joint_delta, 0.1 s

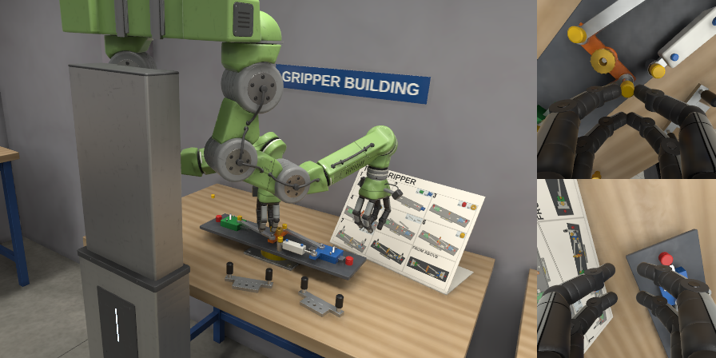R joints 30 -17 68 61 122 146 -68, 428 -399 1009, 0 1 -100, -94 34 0, 23, tips 19 -19 147, 18 19 147, -18 19 147, -18 -19 146. L joints -54 -25 71 57 133 130 -128, 306 -113 965, 0 0 -100, -70 -71 0, 11, tips 18 14 146, 18 -13 145, -18 -5 147, -18 6 147. Torso joints 835. Base. Camera -730 -773 1534, 80 51 -32, 55 -83 4

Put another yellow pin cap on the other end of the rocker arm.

R500500500500500500500501t500500500i500500500m500500500r500500500 L502504481504513479512489t500495499i500507497m500511495r500489495 B500500500
